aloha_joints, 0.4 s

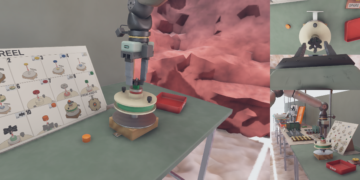R joints -16 35 -22 82 14 66 166, 621 15 179, 0 0 -100, 9 -100 0, 64. Torso joints 479. Camera 243 425 333, 64 -69 -32, -72 -69 6
[-0.282, 0.614, -0.390, 1.436, 0.243, 1.144, 2.902, 0.58, 0.479]

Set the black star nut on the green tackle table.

[-0.282, 0.614, -0.390, 1.436, 0.243, 1.144, 2.903, 0.10, 0.479]
